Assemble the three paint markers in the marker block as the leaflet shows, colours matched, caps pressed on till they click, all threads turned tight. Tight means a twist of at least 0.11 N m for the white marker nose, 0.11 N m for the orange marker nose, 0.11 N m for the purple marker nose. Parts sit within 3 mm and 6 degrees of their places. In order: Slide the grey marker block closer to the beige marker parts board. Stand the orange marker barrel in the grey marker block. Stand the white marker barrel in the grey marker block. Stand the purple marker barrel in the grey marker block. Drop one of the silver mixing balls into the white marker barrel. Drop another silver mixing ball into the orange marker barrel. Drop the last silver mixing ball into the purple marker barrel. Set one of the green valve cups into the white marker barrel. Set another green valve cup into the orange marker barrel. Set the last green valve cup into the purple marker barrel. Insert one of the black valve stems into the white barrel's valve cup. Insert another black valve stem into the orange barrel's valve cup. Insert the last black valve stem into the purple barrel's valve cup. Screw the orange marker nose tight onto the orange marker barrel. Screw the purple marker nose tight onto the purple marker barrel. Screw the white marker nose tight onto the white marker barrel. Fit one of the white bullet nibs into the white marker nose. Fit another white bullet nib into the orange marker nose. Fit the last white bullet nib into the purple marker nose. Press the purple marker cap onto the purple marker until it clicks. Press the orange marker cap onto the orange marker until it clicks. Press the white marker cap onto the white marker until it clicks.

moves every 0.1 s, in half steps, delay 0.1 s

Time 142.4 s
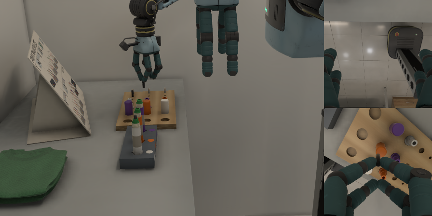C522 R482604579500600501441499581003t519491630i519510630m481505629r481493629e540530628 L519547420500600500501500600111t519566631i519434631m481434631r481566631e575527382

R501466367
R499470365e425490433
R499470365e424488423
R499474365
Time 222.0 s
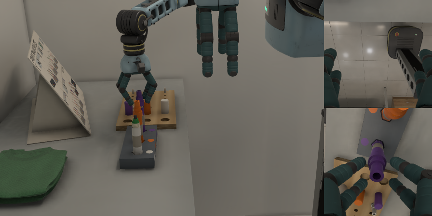C522 R476609545501600500404501471033t519476631i519525631m481525631r481476631e520541606 L519547420500600500501500600111t519566631i519434631m481434631r481566631e576526382

Rt500506500i500494500m500494499r500506500
Rt500506497i500490497m500489496r500510497
Rt500514493i500476489m500479489r500520490
Rt500523488i500465480m500469481r500531482
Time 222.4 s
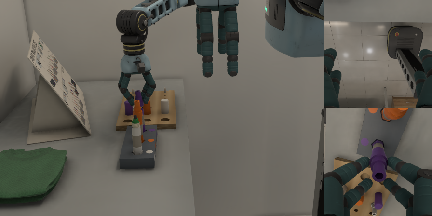C522 R476609545501600500404501472022t519482631i519520631m481515630r481484631e520541606 L519547420500600500501500600111t519566631i519434631m481434631r481566631e576526382

R502498502498504500500t500523489i500465480
R506498503498528500500t500524488i500464479m500478486r500522486
R513498505500558500500t500524489m500479487e505494510
R519498504500598500500e507498511
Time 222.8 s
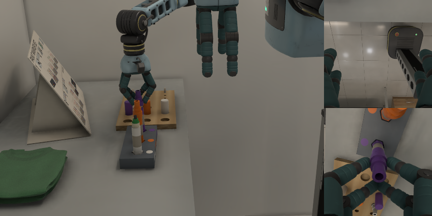C522 R476609545500600500403500475019t519483630i519518630m481505626r481494626e520541606 L519547420500600500501500600111t519566631i519434631m481434631r481566631e576526382

R524498504500626500500t500523489
R528498497500646500500
R527500491500654500500
R525500485500656500500
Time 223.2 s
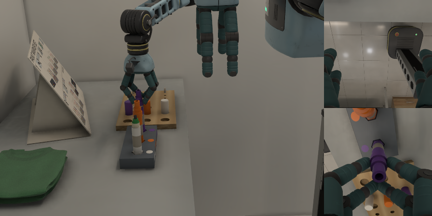C522 R479609545500600500406500533019t519484630i519518630m481504626r481494626e521541608 L519547420500600500501500600111t519566631i519434631m481434631r481566631e576526382

R520500482500656500500
R516500478500656500500
R510500477500658500500
R503500474500658500500
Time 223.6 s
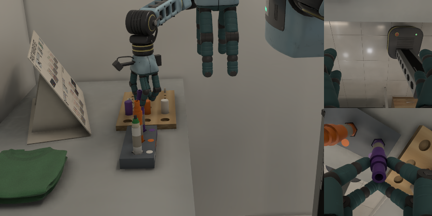C522 R482609543500600500463500593019t519484630i519518630m481504626r481494626e522544608 L519547420500600500501500600111t519566631i519434631m481434631r481566631e576526382

R499500474500658500500
R494500477500656500500
R488498479500656500500
R484500481500658500500
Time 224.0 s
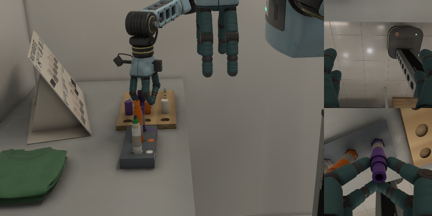C522 R482610538500600500546500589019t519484630i519518630m481504626r481494626e521547604 L519547420500600500501500600111t519566631i519434631m481434631r481566631e576526382

R481500486500658500500
R477500492500658500500
R476500496500656500500
R476500502500656502500
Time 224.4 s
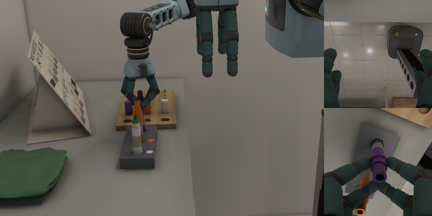C522 R479610536501600500597499523019t519484630i519518630m481504626r481494626e520551600 L519547420500600500501500600111t519566631i519434631m481434631r481566631e576526382

R477500508500656502500
R479500514500658500500
R482500520500654500500
R488500521500638500500e506508503
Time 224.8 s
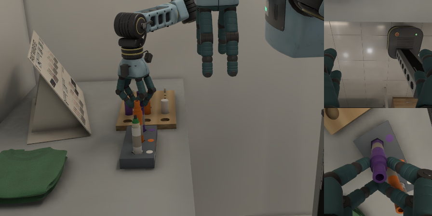C522 R475610536500600500581500442019t519484630i519518630m481504626r481494626e520554598 L519547420500600500501500600111t519566631i519434631m481434631r481566631e576526382

R494500519500614500500
R497498514500576500500
R501498508
hold
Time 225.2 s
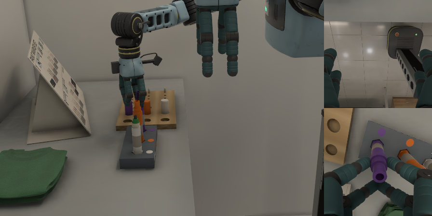C522 R473610539500600500528500404019t519484630i519518630m481504626r481494626e521555599 L519547420500600500501500600111t519566631i519434631m481434631r481566631e576526382

hold
hold
hold
hold
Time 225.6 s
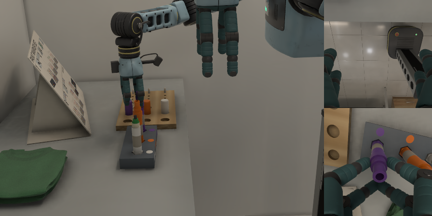C522 R473610539500600500521500402019t519484630i519518630m481504626r481494626e521555599 L519547420500600500501500600111t519566631i519434631m481434631r481566631e576526382

Rt500523490i500463478
R502498504
hold
hold
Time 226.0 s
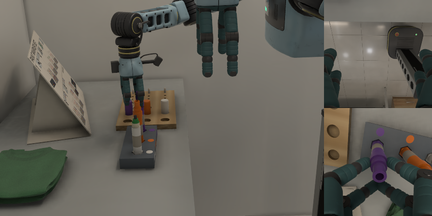C522 R473610540500600500521500402019t519483630i519518630m481504626r481494626e521555599 L519547420500600500501500600111t519566631i519434631m481434631r481566631e576526382

hold
hold
hold
hold
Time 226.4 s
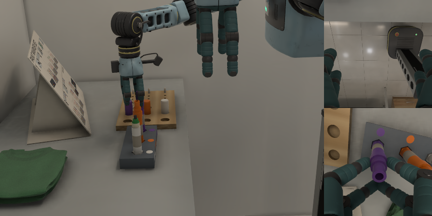C522 R473610540500600500521500402019t519483630i519518630m481504626r481494626e521555599 L519547420500600500501500600111t519566631i519434631m481434631r481566631e576526382

Rt500522490i500465479r500521487
Rt500511496i500481493m500490495r500510495
Rt500499500i500501500m500501500r500499500
Rt500498500i500502500m500502500r500498500
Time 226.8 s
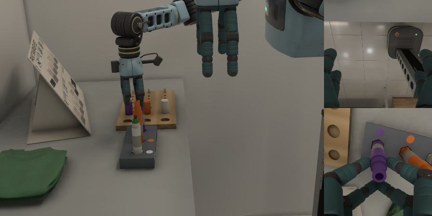C522 R473610540500600500521500402019t519483630i519519630m481505626r481494626e521555599 L519547420500600500501500600111t519566631i519434631m481434631r481566631e576526382

Rt500496500i500504500m500504500r500496500
Rt500494500i500505500m500511502r500490502
Rt500494500i500505500m500513503r500488503
Rt500497500i500502500m500513503r500488503
